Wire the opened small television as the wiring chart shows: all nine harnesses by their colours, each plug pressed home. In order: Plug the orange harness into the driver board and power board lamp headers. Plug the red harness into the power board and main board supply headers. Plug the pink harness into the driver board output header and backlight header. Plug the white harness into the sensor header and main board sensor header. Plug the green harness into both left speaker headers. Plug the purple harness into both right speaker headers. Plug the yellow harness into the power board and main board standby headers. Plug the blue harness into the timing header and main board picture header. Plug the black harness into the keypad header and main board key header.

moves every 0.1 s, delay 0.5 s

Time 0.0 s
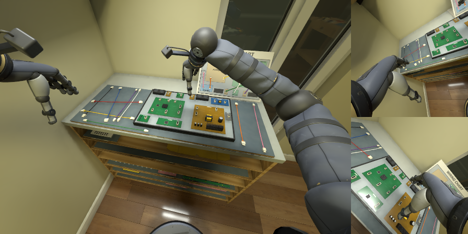C546 R514579376500600500489500599096t515488623i521606624m504606625r487607622l472604602e585561319 L426558319500600500511500401096t515512623i521394624m504394625r487393622l472396602e378505231

hold
R500497500 L500497500
R500491500e500491500 L500491500e500491500
R500482500e500482500 L500482500e500482500
R500476499e500477500 L500476499e500477500
R501474499e500476500 L501474499e501477499
R500477500e500478500 L501477500e501479500
R500480500e500480500 L500480500e500481500
R500483500e500482500 L499483500e499481500
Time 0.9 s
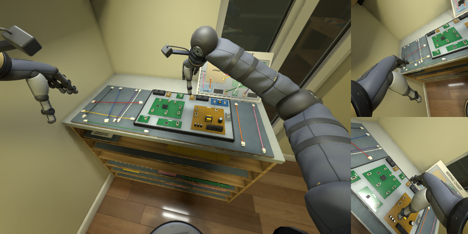C546 R514578376500600500489500599096t515488623i521606624m504606625r487607622l472604602e585560319 L426557319500600500511500401096t515512623i521394624m504394625r487393622l472396602e378505231

R500488500e501486499 L500488500e499483501
hold
hold
hold
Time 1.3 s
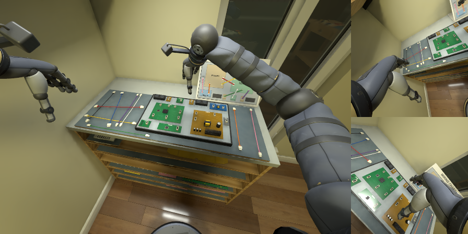C546 R514577376500600500489500599096t515488623i521606624m504606625r487607622l472604602e584560319 L426556319500600500511500401096t515512623i521394624m504394625r487393622l472396602e378505231

hold
hold
hold
Li498500500m500512501r500507501l500501500
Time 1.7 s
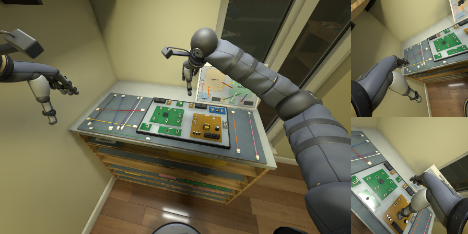C546 R514579376500600500489500599096t515488623i521606624m504606625r487607622l472604602e585561319 L426558319500600500511500401096t515512623i521394624m504394625r487393622l472396602e378505232

L500500500i496500500m500543488r500533498l502518507
Li495500500m501558464r502561474l505549500
Lm502541455r502553453l507561474
Li498500500m502517467r504527453l505541452
Lm501504487l503514463
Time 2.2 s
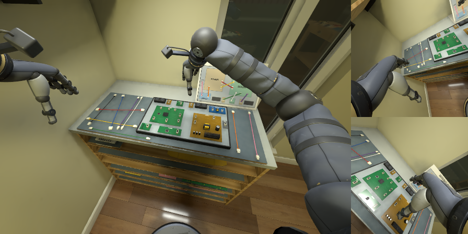C546 R514579376500600500489500599096t515488623i521606624m504606625r487607622l472604602e585561319 L426557319500600500511500401096t515512623i521394624m504397626r487395622l472396603e378505231

Lm500502493r500501492l500500483
Lr500500498
Rm500499500 Lm500500497r500500498l500499497
Ri498500500m500488501r500494501l500499500 Lr500500498
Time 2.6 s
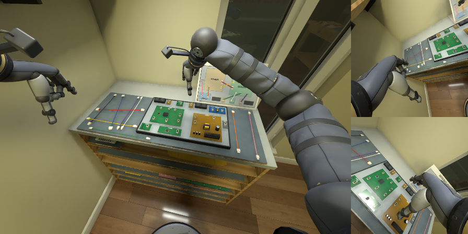C546 R514579376500600500489500599096t515488623i521606624m504606625r487607622l472604602e585561319 L426558319500600500511500401072t515512623i516396624m505454585r490458585l478458589e378505231

Ri496500500m500457488r500467498l502482507 Lr500500498
Ri495500500m502443464r502439474l505451500
Rm502459455r502447453l507439474
Ri498500500m502483468r504473453l505459452
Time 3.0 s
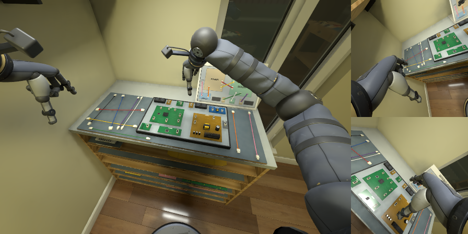C546 R514579376500600500489500599096t515488623i521606624m504606625r487607622l472604602e585561319 L426558319500600500511500401072t515512623i515394624m506457574r490460569l478462561e378505231

Rr502494475l503486463
Rm500498493r500499492l500500483
Rr500500495l500501494
Rm500500497
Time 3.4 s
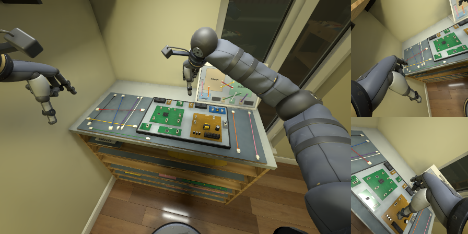C546 R514579376500600500489500599075t515488623i516605624m505552600r487553606l474565607e585561319 L426558319500600500511500401072t515512623i515394624m506457574r490460567l478461560e378505231

R498501499500500501500r500500498
R495502497499500503500r500500499
R492503495497499504500e503497499
R489504493496499506500e504494499
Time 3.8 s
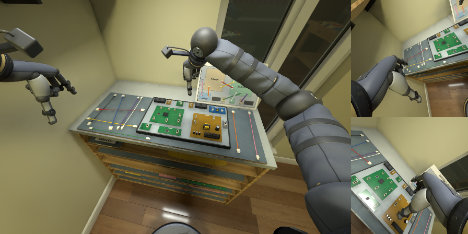C546 R514579376500600500489500599072t515488623i515605624m506543576r490540570l478538562e585561319 L426558319500600500511500401072t515512623i515394624m506457574r490460567l478461560e378505231

R486506491495500509500e504495499
R483507488494500511500e506497498
R481507485492500513500e506496498
R479508481489501514500e505497498
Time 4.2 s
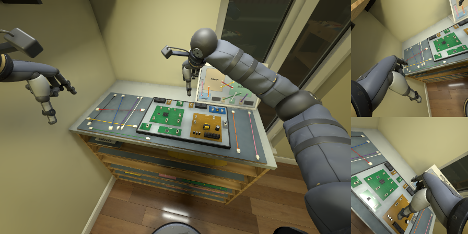C546 R512580374496600498488502599072t515488623i515606624m506544574r490540566l478539559e585561319 L426558319500600500511500401072t515512623i515394624m506457574r490460567l478461560e378505231

R478508478487502516500e505497498
R477508476484503518500e508495497
R477506474481505519500e508494497
R477503472478508520500e510493496
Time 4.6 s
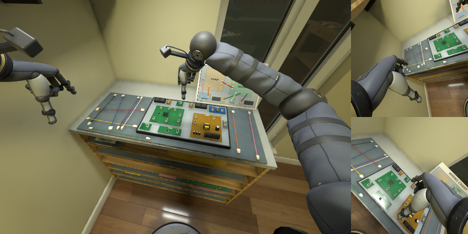C546 R505582370483598490488508599072t515488623i515606624m506544574r490540566l478539559e587558318 L426557319500600500511500401072t515512623i515394624m506457574r490460567l478461560e378505231

R478500471475510521500e510492496
R479497472472512521500e510493496
R482494475469516521500e511493495 Le500500500
R484491479465519521500e512493494 Le500500501
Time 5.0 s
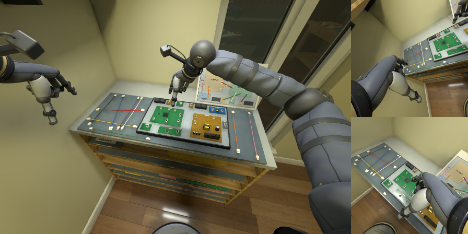C546 R495585359460587472487526596072t515488623i515606624m506544574r490540566l478539559e590557317 L426558319500600500511500401072t515512623i515394624m506457574r490460567l478461560e378505231

R488489486462521521500e512493494 Le500500500
R492487494460524520500e512493493
R494479503457527521500e511493493
R495469512455528522500e510496494
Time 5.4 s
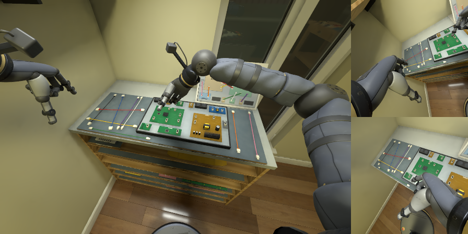C546 R484584347431555453490557582072t515488623i515606624m506544574r490540566l478539559e594553315 L426557319500600500511500401072t515512623i515394624m506457574r490460567l478461560e378505231

R498463520454528523500e508498495
R503465527453528523500e507495495
R510472532451528523500e509497494
R516478535450528523500e509499494
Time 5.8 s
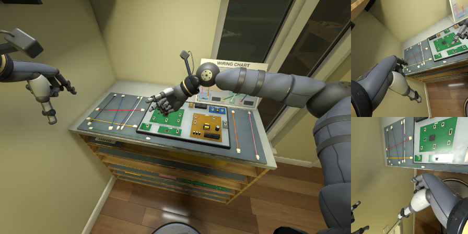C546 R478577342406503465488590541072t515488623i515606624m506544574r490540566l478539559e599550312 L426558319500600500511500401072t515512623i515394624m506457574r490460567l478461560e378505231

R520486535450527523500e509498494
R525496534450526522500
R528504532450526522500
R529511528450526522500
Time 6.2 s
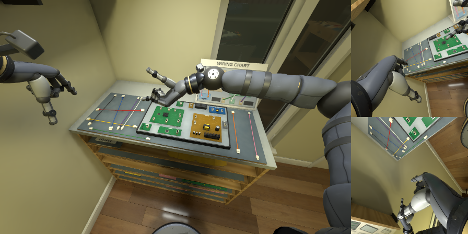C546 R479558356412463529456587478072t515488623i515606624m506544574r490540566l478539559e602548310 L426557319500600500511500401072t515512623i515394624m506457574r490460567l478461560e378505231

R530518523452526522500
R530522517453526521500
R530526511455526520500e506500495
R529528505457525519500e506502495
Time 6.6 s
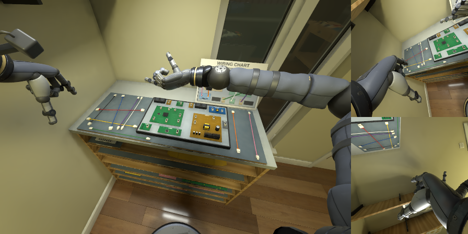C546 R489556372441477578423545455072t515488623i515606624m506544574r490540566l478539559e605547308 L426558319500600500511500401072t515512623i515394624m506457574r490460567l478461560e378505231

R526530498459524518500e506500495
R524528493461524516500e505495495
R522528489463523515500e505496495
R519526486466522513500e504498496
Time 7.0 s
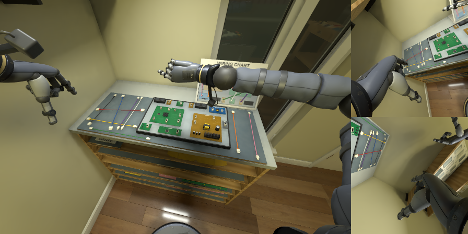C546 R505568382479535591403483485072t515488623i515606624m506544574r490540566l478539559e608545305 L426558319500600500511500401072t515512623i515394624m506457574r490460567l478461560e378505231

R516523484469521511500e504497496
R514520482472519509500
R512517481474517508500
R510514482477516507500
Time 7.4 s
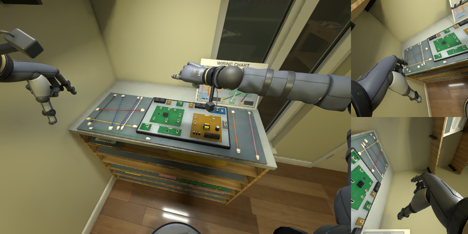C546 R515581379492575566411465530072t515488623i515606624m506544574r490540566l478539559e611544303 L426558319500600500511500401072t515512623i515394624m506457574r490460567l478461560e378505231

R508512483480514505500e502498498
R507510484483512504500e501495498
R505507487486510503500
R504505489489507502500
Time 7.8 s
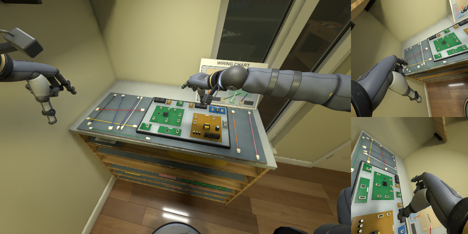C546 R522591371492596528432474569072t515488623i515606624m506544574r490540566l478539559e613544301 L426557319500600500511500401072t515512623i515394624m506457574r490460567l478461560e378505231

R503504492492505502500
R501503495495503501500
hold
R500500500499500500500
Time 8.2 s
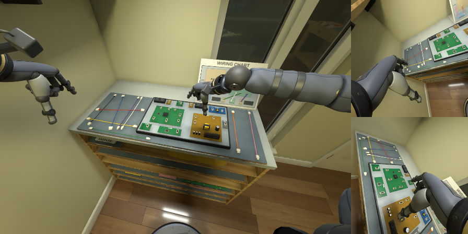C546 R525597362487599502449491586072t515488623i515606624m506544574r490540566l478539559e614543300 L426557319500600500511500401072t515512623i515394624m506457574r490460567l478461560e378505231

hold
hold
hold
L499500500
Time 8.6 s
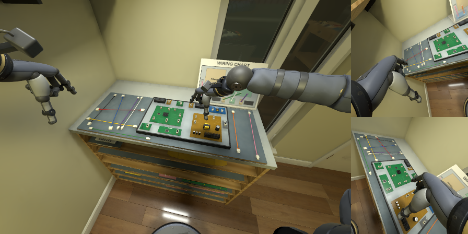C546 R526598359484599493455500590072t515488623i515606624m506544574r490540566l478539559e614543300 L426557319500600500511500401072t515512623i515394624m506457574r490460567l478461560e378505231

L495499500501499499500
L489498501501498499500
L482498501502497498500
L476499501503496497500
L471501500503495496500e487523486
